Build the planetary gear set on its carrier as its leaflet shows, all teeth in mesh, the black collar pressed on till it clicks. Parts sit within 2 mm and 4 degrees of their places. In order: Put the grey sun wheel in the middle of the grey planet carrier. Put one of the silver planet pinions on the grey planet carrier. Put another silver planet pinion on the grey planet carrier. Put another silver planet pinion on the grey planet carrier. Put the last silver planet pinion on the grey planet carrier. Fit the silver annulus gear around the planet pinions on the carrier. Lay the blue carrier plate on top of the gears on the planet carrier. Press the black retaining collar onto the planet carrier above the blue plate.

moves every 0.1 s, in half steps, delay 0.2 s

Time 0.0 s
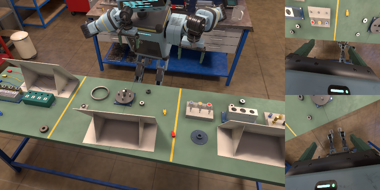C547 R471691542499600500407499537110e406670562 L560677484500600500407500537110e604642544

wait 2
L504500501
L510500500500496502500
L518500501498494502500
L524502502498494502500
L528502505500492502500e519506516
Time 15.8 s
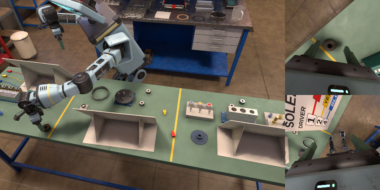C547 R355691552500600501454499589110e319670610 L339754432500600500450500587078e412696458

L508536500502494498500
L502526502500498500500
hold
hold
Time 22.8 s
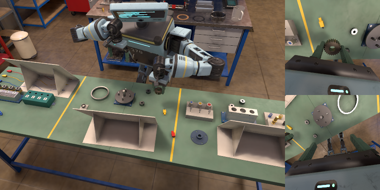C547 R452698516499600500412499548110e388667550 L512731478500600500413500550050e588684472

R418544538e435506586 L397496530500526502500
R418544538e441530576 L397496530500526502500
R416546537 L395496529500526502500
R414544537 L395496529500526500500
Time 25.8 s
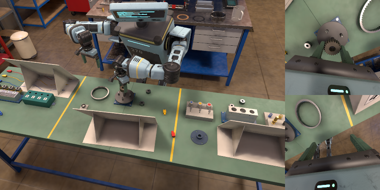C547 R404724538500600500412500547110e361684600 L461741492501600500445500583050e533687467

L500510500
L500510500
L500510500
L500510500
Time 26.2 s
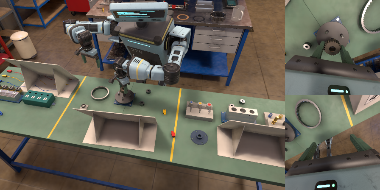C547 R404724538500600500412500547110e361684600 L460743492500600500445500583050e533688467

L502510500
L502510500
L502510500
L502510500
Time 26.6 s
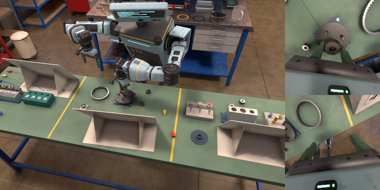C547 R404724538500600500412500547110e361684600 L460746492500600500445500583050e533690467

L502510500
L502512500
L502512500
L502510500
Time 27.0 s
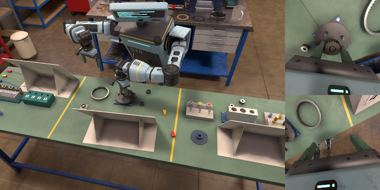C547 R404724538500600500412500547110e361684600 L460748492500600500445500583050e533691467

L502510500
L502510500
L502510500
L502510500
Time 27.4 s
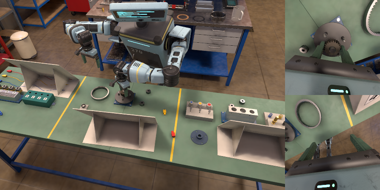C547 R404724538500600500412500547110e361684600 L460751492500600500445500583050e533693467

L502510500
L502512500
L502512500
L502510500
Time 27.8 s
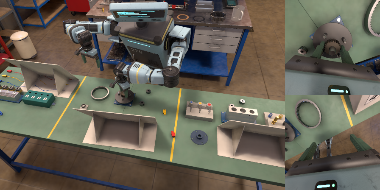C547 R404724538500600500412500547110e361684600 L460753492500600500445500583050e533694467

L502508500
hold
hold
L502502500500500500515
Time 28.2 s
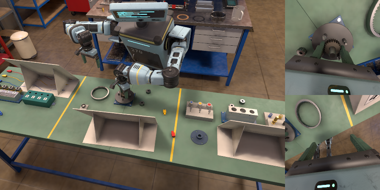C547 R404724538500600500412500547110e361684600 L460755492500600500445500583050e533695467

L502502500500500500512
hold
hold
hold
hold
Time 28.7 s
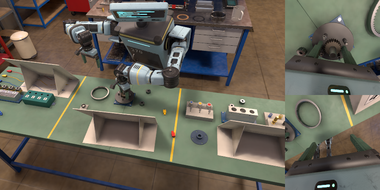C547 R404724538500600500412500547110e361684600 L461755492500600500445500583062e533695467

L500478500e500480500
L500454500500502500500
L504446503500510500500
R500500500 L509452504500522500503
L514460503502530502500
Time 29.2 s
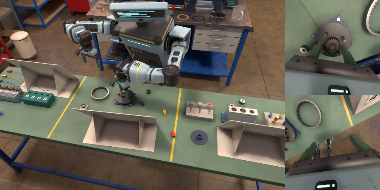C547 R404724538500600500412500547110e361684600 L461747492500600500447500585062e534690467

L517470505502534502500
L519476506501538504495
L521482506501538504500
L523490508502536502500
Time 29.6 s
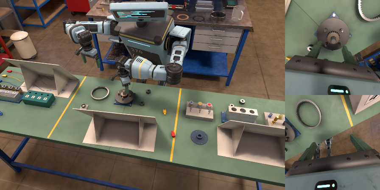C547 R404724538500600500412500547110e361684600 L465739493498600501474498597060e538687466

L527494509502536502500
L529500509502538502500e534498494
L531504510502538502500
L533504510502536502500
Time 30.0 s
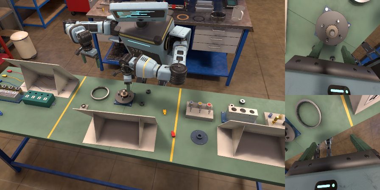C547 R404724538500600500412500547110e361684600 L470739495496600503499497600060e544687465

L533504510501536504500
L533504510501538504500
L531504510502538502500
L531504510502536502500
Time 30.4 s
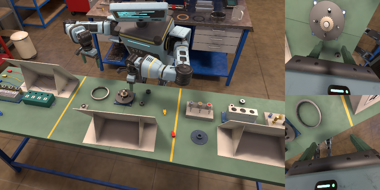C547 R404724538500600500412500547110e361684600 L478739497494600505527497596060e552689464

L533504510502536502500
L533504510502538502500
L532506512502538502500
L532506512501536504500
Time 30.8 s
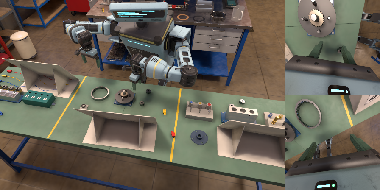C547 R404724538500600500412500547110e361684600 L485740500494600507557497582060e558691464

L533504510503536505500e534502504
L533504510502538502500
L533504510502538502500
L531504510502536502500
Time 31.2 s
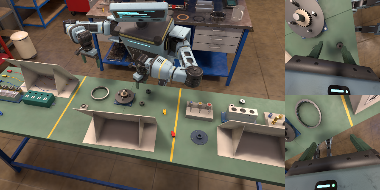C547 R404724538500600500412500547110e361684600 L492742502494599510575498566060e565692465

L531506508502536502500
L529510509502538502500
L525514509501536504500
L523530506502526502500
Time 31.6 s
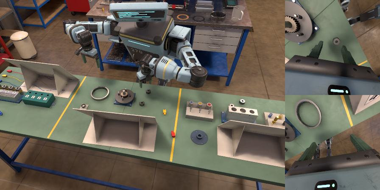C547 R404724538500600500412500547110e361684600 L499743504495599513592499538060e572695466

L521544506500516500500
L513542505
L504530501
L500518500
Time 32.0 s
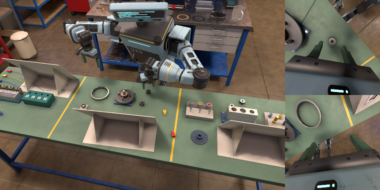C547 R404724538500600500412500547110e361684600 L503752505496599514596500529060e576699467

Le500496500
hold
hold
hold
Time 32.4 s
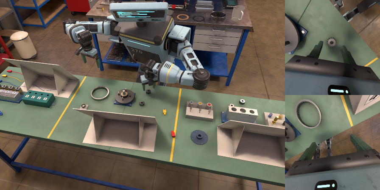C547 R404724538500600500412500547110e361683600 L503753505496599514596500529060e576700467

hold
L498512502502506500500
L495526503502510500500
L495534503500510500500
L497536504500508500500
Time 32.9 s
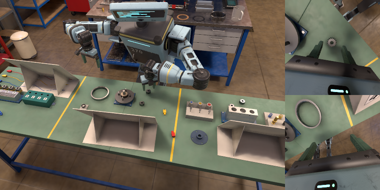C547 R404724538500600500412500547110e361684600 L502756505496599515597500525060e575701467

L499530504500506502500
L499520504
L500510502500500500500
hold
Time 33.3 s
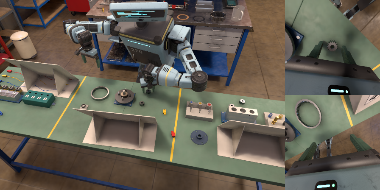C547 R404724538500600500412500547110e361684600 L502762506496599515598501521060e575705468

hold
hold
hold
L500498500500500500460
L500500500500500500460
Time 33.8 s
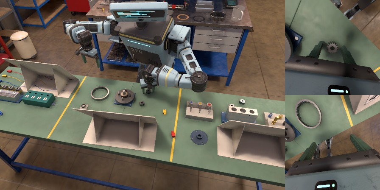C547 R404724538500600500412500547110e361684600 L502762506497599515598500521060e574705468

L500500500500500500460
L500500500500500500462
hold
hold
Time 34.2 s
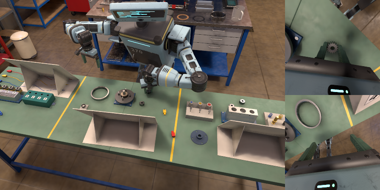C547 R404724538500600500412500547110e361684600 L502762506497599515598500521034e574705468

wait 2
L500482500
L496460499
L480438498500506500500
L462428497500512500500e456458486
L438436493500514500500e432460485
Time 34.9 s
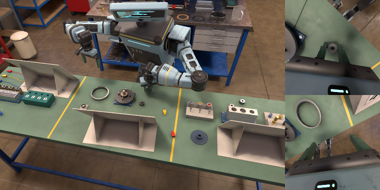C547 R404724538500600500412500547110e361684600 L500755506497599515598500519034e572702467

L420450491500514500500e417472488
L410460489500516500500e405478495
L408464489500516500500
L408466491500514500500
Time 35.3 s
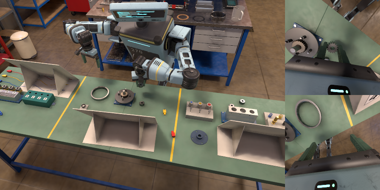C547 R404724538500600500412500547110e361684600 L481742504499599515600500506034e555694464

L412472492500514500500
L430502491498512502500
L454532494498508502500
L478538496
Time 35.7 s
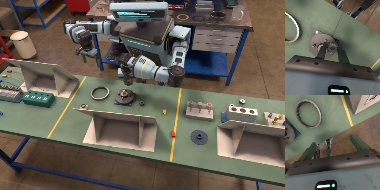C547 R404724538500600500412500547110e361684600 L466738502501599515600499497034e537692466

L494528499
L502514500
L502504500
hold
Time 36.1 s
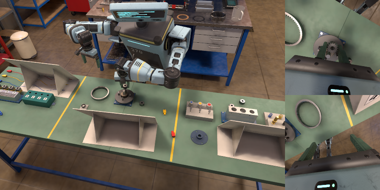C547 R404724538500600500412500547110e361684600 L463744502501599515600500496034e534696467

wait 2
L500502502502500500500
L500508502
L500510500
L500510500e500498500
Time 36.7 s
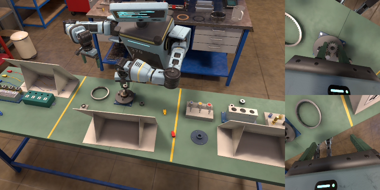C547 R404724538500600500412500547110e361684600 L463746502501599516600500496034e535697467

L500510500
L500510500
L500510500
L500510500
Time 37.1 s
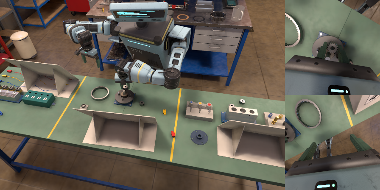C547 R404724538500600500412500547110e361684600 L463748502501599516600500496034e535697467

L500510500
L500510500
L500508500
L500510502
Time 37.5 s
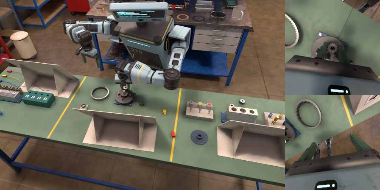C547 R404724538500600500412500547110e361684600 L463750502501599516600500496034e535698467

L500510502
L500510502
L500510502
L500510502
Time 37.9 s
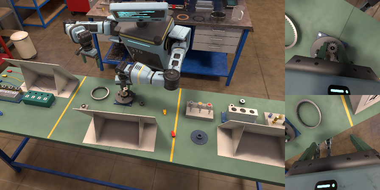C547 R404724538500600500412500547110e361684600 L463752502501599515600500496034e535700467

L500510502
L500510502
L500508502
hold
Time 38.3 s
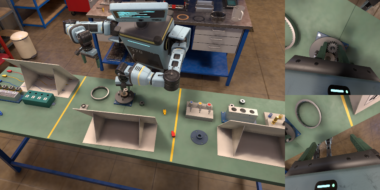C547 R404724538500600500412500547110e361684600 L463754502501599515600500496034e535701467

hold
L500500500
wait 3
L500500500500500500514
L500500500500500500510
hold
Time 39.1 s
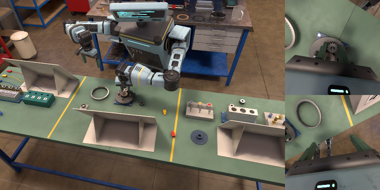C547 R404724538500600500412500547110e361684600 L463754502501599516600500496036e535701467

hold
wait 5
L498500500
hold
hold
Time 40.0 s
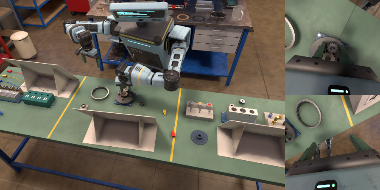C547 R404724538500600500412500547110e361684600 L463754502501599516600500496044e535701467

hold
L500480500
L502458500500498500500
L509444496498488500500
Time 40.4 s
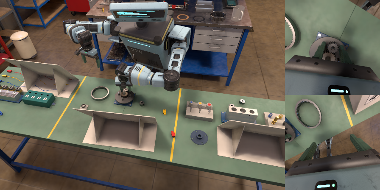C547 R404724538500600500412500547110e361684600 L462751502500599515600500496044e535700467

L517442487496478497516
L524450478496470497500
L532468471494464497500
L541488465494464497500e548482493
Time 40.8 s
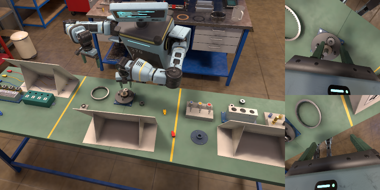C547 R404724538500600500412500547110e361684600 L466741499499599513599499511060e538694466

L546502462494464497500e554488494
L548510460494464497500
L549512458493464497500
L549512458493462497500
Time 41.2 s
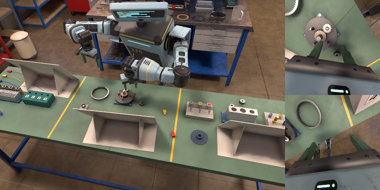C547 R404724538500600500412500547110e361683600 L477740490498600508591498541060e550691464

L548512460494462497500
L546514462494464497500
L543520465493466497500
L534536472494474497500
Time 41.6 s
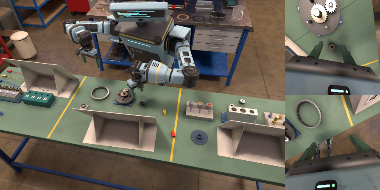C547 R404724538500600500412500547110e361684600 L487743482499600502576499565060e562692465

L524548480498484498500e526514503
L514546488
L505532495498498500500
L500516500
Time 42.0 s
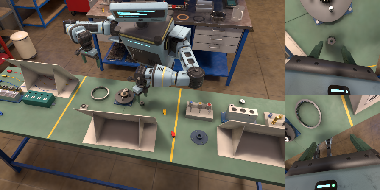C547 R404724538500600500412500547110e361684600 L492752478500600501568499573060e568695465

hold
hold
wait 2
L496508501500506500500
L492518500500512500500
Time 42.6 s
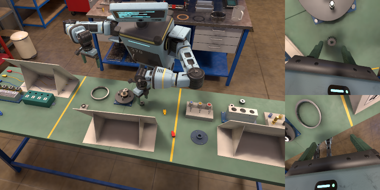C547 R404724538500600500412500547110e361684600 L492754478500600500568500573060e568696465

L494530501
L496536499
L498532500
L500522500
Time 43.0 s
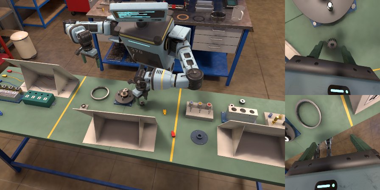C547 R404724538500600500412500547110e361684600 L490759478500600500572500570060e566700465

L500510502
hold
L500500500
hold
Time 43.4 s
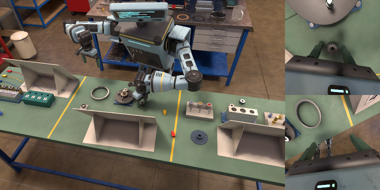C547 R404724538500600500412500547110e361684600 L490763478500600500572500570060e566701466

hold
L500500500500502500460
L500500500500502500460
L500500500500500500460
L500500500500500500460
L500500500500500500466
